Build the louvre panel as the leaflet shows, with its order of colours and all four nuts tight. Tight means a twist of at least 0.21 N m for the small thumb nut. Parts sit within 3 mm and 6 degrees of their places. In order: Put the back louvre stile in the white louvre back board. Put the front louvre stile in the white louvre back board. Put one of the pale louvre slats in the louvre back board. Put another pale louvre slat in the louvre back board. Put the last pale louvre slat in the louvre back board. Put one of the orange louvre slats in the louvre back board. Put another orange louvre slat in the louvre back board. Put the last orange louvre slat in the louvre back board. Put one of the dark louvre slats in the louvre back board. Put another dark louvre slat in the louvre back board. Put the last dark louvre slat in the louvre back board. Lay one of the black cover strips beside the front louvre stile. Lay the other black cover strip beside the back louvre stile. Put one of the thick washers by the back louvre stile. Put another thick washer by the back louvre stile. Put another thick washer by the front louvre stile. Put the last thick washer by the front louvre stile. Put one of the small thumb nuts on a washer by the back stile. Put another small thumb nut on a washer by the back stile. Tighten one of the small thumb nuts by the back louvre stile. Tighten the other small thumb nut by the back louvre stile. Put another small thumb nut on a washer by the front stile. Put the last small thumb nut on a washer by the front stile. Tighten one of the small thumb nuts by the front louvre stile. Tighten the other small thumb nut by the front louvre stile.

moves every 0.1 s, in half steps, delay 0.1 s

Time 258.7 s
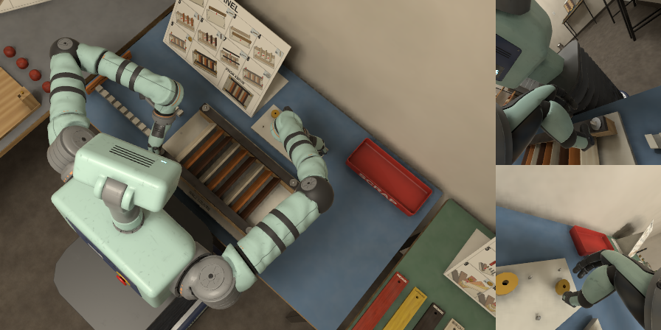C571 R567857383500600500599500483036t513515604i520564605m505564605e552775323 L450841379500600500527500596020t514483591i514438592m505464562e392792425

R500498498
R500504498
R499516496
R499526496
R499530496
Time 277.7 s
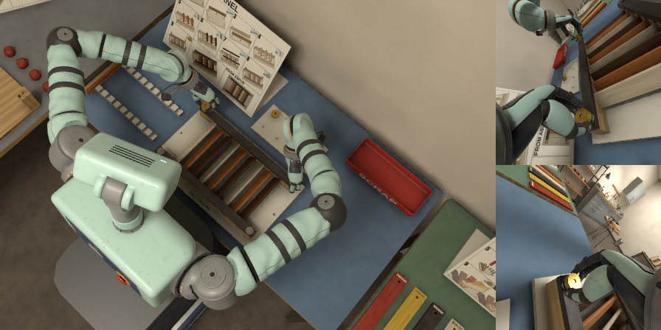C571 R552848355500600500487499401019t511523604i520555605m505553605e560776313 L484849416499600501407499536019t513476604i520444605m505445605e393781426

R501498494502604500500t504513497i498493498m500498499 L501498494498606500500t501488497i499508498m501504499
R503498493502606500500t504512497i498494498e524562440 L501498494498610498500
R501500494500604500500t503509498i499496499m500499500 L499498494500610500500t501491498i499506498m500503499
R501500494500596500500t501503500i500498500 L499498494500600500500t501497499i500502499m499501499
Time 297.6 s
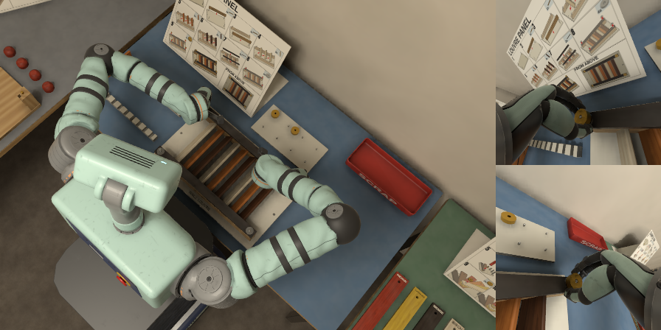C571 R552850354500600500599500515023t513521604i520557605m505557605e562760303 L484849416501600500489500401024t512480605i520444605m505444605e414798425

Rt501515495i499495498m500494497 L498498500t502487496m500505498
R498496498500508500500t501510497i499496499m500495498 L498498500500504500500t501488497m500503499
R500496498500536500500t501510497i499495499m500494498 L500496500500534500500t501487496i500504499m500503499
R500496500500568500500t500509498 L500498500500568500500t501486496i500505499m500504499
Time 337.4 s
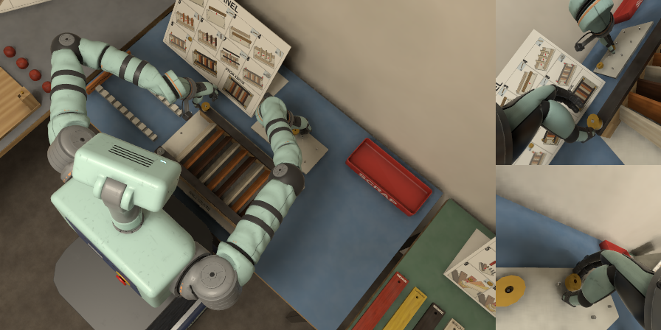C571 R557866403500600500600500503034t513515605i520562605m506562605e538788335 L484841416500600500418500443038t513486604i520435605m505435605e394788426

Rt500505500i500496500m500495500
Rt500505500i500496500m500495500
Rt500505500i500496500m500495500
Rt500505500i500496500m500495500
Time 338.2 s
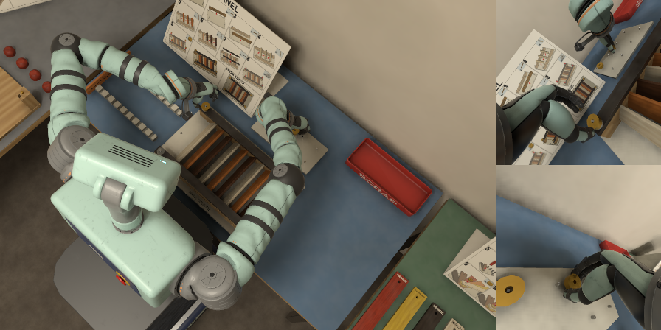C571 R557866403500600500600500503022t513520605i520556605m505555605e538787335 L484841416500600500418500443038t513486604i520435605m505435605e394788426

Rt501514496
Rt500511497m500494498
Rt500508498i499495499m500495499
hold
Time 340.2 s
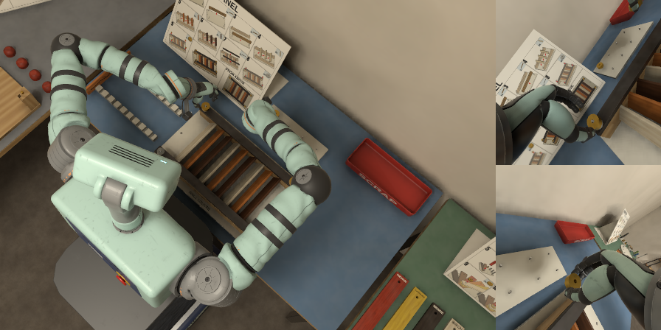C571 R545839376500600502593500463020t512522604i520555605m505554605e548761325 L484841416500600500418500443038t513486604i520435605m505435605e394788426

R462500414496538501500e520502478
R462500414498538500500
R462498414498540500500
R462498414498540500500
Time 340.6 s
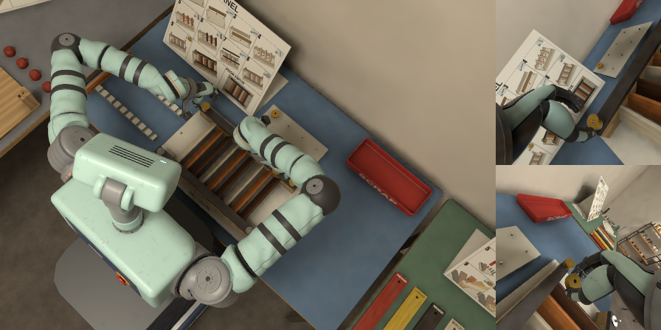C571 R537839358500600501578501438020t512522604i520556605m505554605e553761319 L484841416500600500418500443038t513486604i520435605m505435605e394788426

R462500414496538503500
R462500414498538502500
R462500414498538500500
R460498412496540501500e529542461
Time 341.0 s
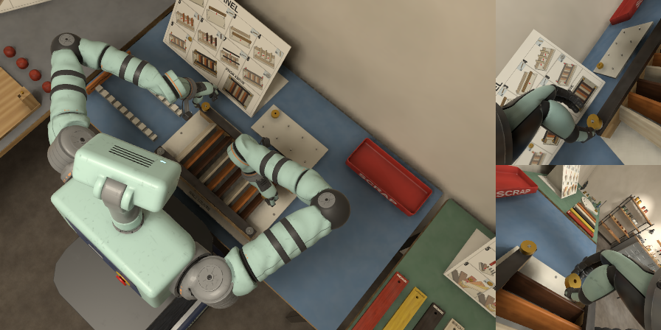C571 R529840339500600501557501418020t512522604i520556605m505554605e559764312 L484841416500600500418500443038t513486604i520435605m505435605e394788426

R460500414498540502500
R463502420498536502500
R467506429498532500500
R478516453498520500500
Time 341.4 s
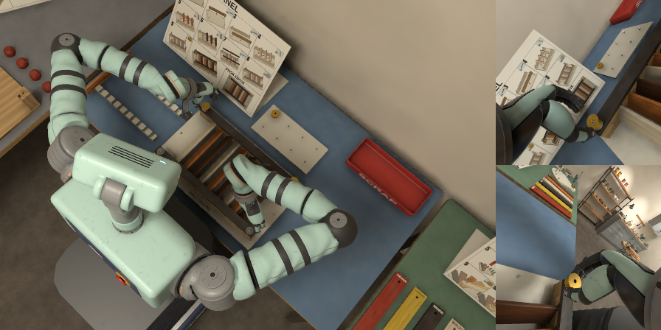C571 R521840322500600501532501405020t512522604i520556605m505554605e565774303 L484841416500600500418500443038t513486604i520435605m505435605e394788426

R489522478498510500500
R496514491t501511497i500495499m500495498
Rt500509498i500496499m500496498
hold
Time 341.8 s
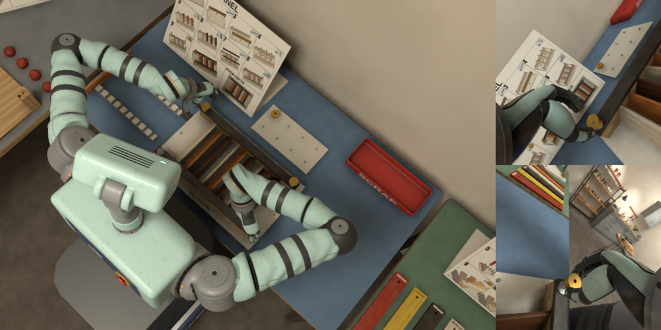C571 R519844317500600500525500403020t512522604i520556605m505554605e566780300 L484841416500600500418500443038t513486604i520435605m505435605e394788426

hold
R498502500m500496499
R496506501
R496508501
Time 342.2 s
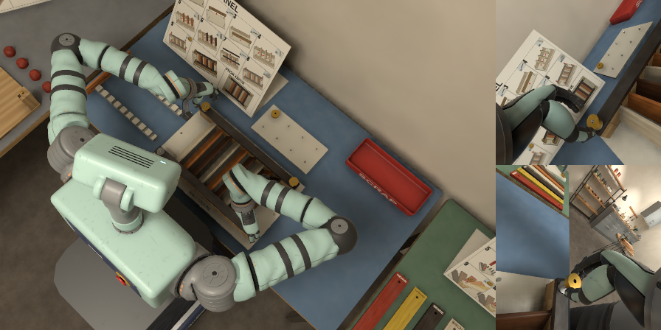C571 R519844317500600500525500403020t512522604i520556605m505554605e566780300 L484841416500600500418500443038t513486604i520435605m505435605e394788426

R498510498
R498514498
R500516498t502510498i499495499m500495499
R500510498t502508498m500497499
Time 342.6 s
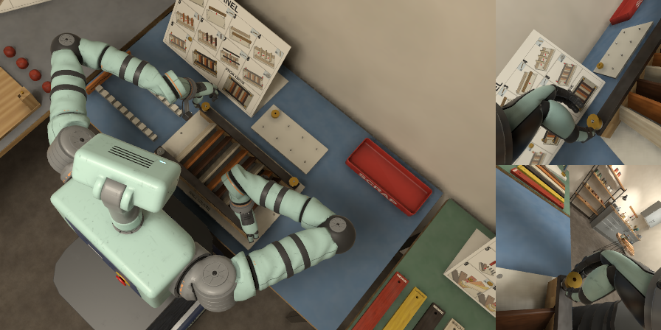C571 R518847318500600500525500403018t511523604i520556605m505552604e566782301 L484841416500600500418500443038t513486604i520435605m505435605e394788426

Rt503508498i499494499
Rt502509498m500498499
Rt502510497m500498499
Rt502511497i499495499m500497499
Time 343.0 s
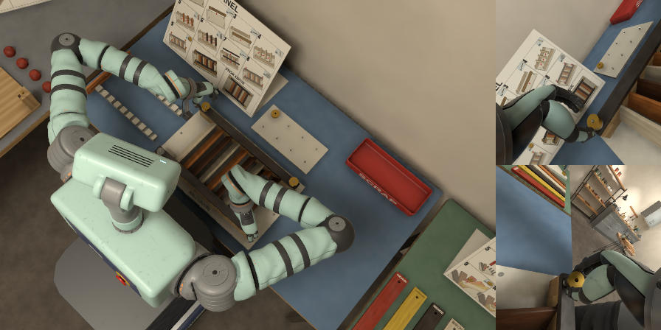C571 R518848318500600500526500403014t512525604i520553605m505550604e565783301 L484841416500600500418500443038t513486604i520435605m505435605e394788426

Re500470508
Rt503512497m500497499e492438522
Ri500495499e484422530
Rt503512497e476418533
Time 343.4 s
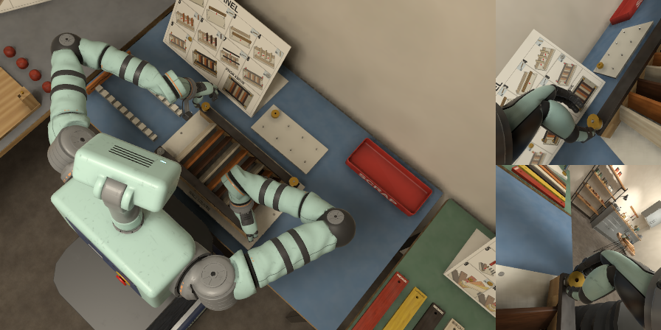C571 R518849318500600501526500403012t512525604i519552605m505548603e564777304 L484841416500600500418500443038t513486604i520435605m505435605e394788426

Re468420535
Ri499495498e473436526
R503494493504500501500
R503496493508500500500
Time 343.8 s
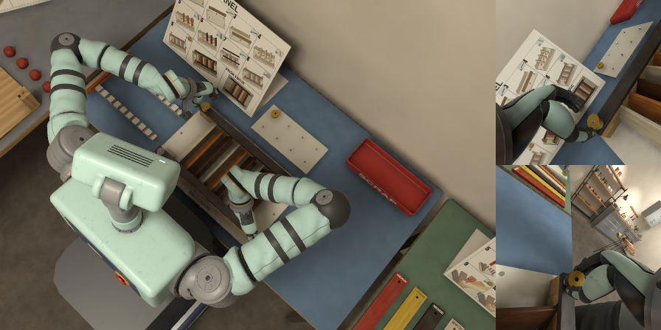C571 R518849318500600501526501403011t512526604i520551605m505548603e558761311 L484841416500600500418500443038t513486604i520435605m505435605e394788426

R502496491514502497500 L501496496500500500500
R500496492518502496500
R500496492518500496500
R500496492518500496500
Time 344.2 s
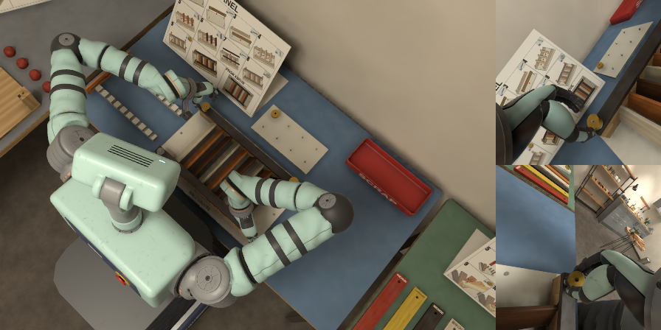C571 R518849318502599510525510404011t512526604i519551604m505547603e559760309 L484841416500600500418500443038t513486604i520435605m505435605e394788426

R500496492518500496500
R495498495518496498500e475454517 Le502502502
R495500495518498498500e416386560
R492498489512500500500m500498500e347354592
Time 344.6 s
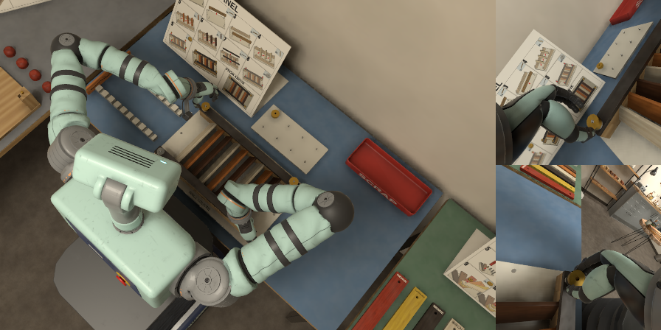C571 R517849318503597526527524407008t513527604i519550604m505547603e558756309 L485841416499600500418500443038t513486604i520435605m505435605e394788426

R494496489506500499500t502511497e294372599
R507492494505504497500e299418574
R510490498e390466531
R507494494502502498500e475492505
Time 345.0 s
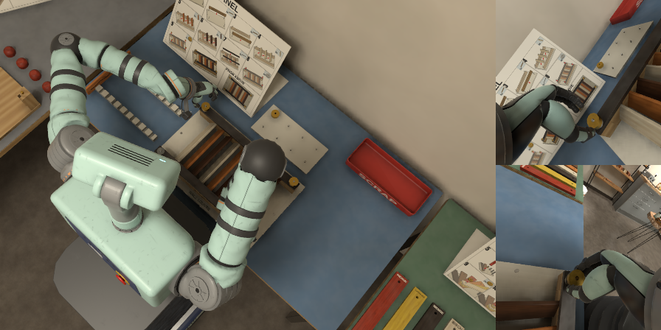C571 R517848318506595532526529408007t512528604i519551604m505546603e519730328 L484841416500600500418500443038t513486604i520435605m505435605e394788426

Rt501506499i499493499m500499500e502502502
Rt500501500
Rt501504499
R498496498i500497499m500501500
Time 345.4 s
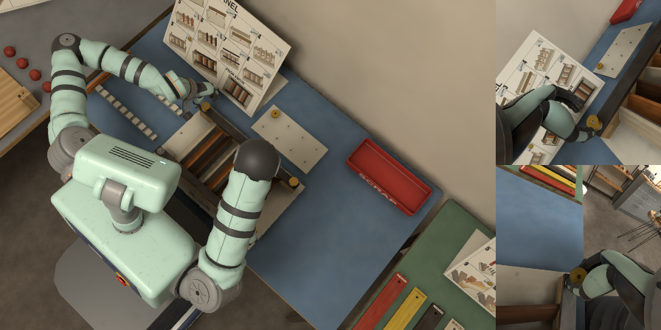C571 R518848317506595532526529408002t513532603i519548604m505545603e515728328 L485841416500600500418500443038t513486604i520435605m505435605e395788426

R498494498498500500500t501504499m500500501
R499492496t500501500i500499500m500501501
R501492496498500500500t499498500i500499500m500502501
R499490496498500498500t500499501m500502501
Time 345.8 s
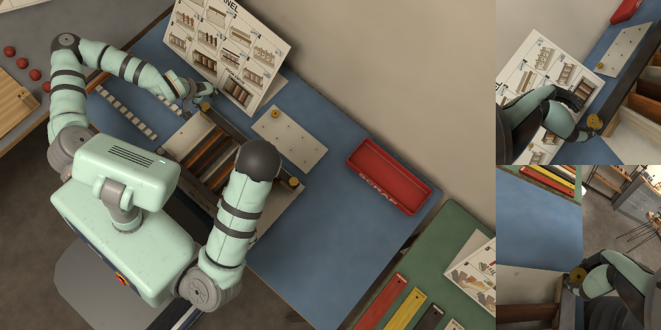C571 R518847318506595531526528408003t513531603i520549605m505545604e516728327 L484841416500600500418500443038t513486604i520435605m505435605e394788426

R500490498498500498500
R500490498498500500500
R500490498498500498500t500502500m500499500
R500490498498500498500t500503499
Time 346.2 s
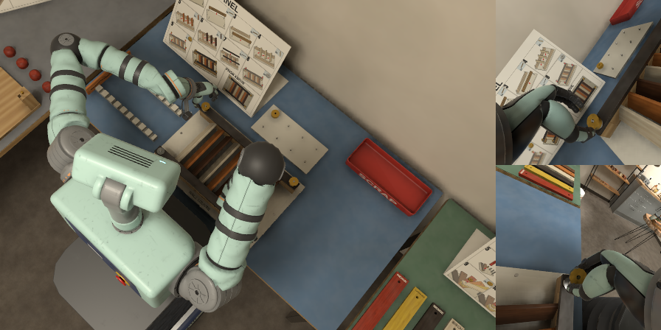C571 R518845318507596529526526407006t512529604i520549605m505547605e517726326 L484841416500600500418500443038t513486604i520435605m505435605e394788426

R499492496i500498500
R499494496498500500500
hold
Rt501502500
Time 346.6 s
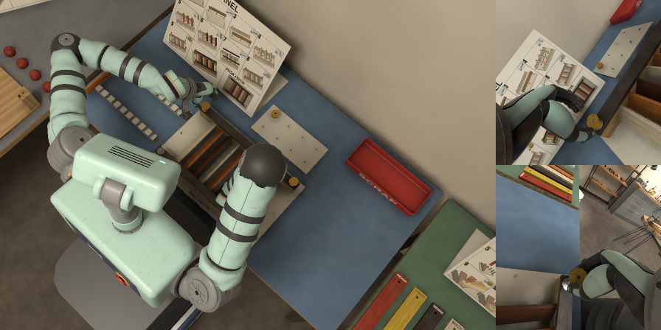C571 R518844317507596527526525407005t512530604i520549605m505546604e518726325 L484841416500600500418500443038t513486604i520435605m505435605e394788426

R502498498
hold
R506496499
R514496499500502498500
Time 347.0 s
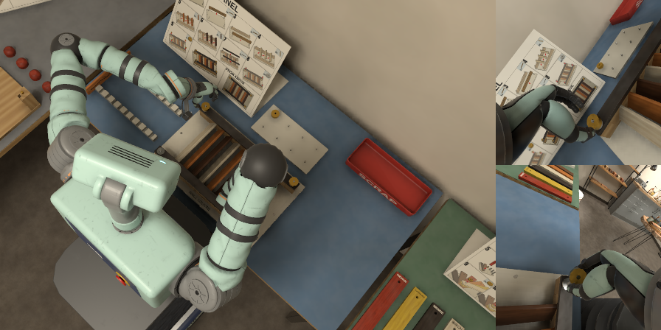C571 R518844318507596527526524407005t512530605i520549605m505546604e518726324 L484841416500600500418500443038t513486604i520435605m505435605e394788426

R523496501501502496500
R527496503501500496500
R529496502501500496500e534504485
R529496502e551508477
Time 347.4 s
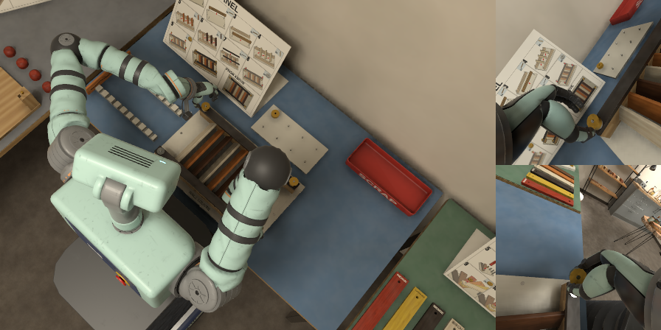C571 R524844319510596527526524406005t512530605i520549605m505546604e520725323 L484841416500600500418500443038t513486604i520435605m505435605e394788426

R531498502501502496500e552510475
R533498499e550512474
R535498499501500496500e553514469
R538498496e552520467
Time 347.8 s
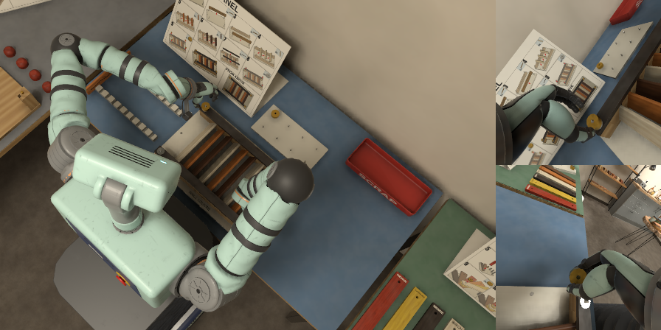C571 R531844319512595527526524406005t512530605i520549605m505546604e531727317 L484841416500600500418500443038t513486604i520435605m505435605e394788426

R540502494e556522462
R543504491502502498500e558524455
R545506489e554526454
R545506489502500498500e550526453
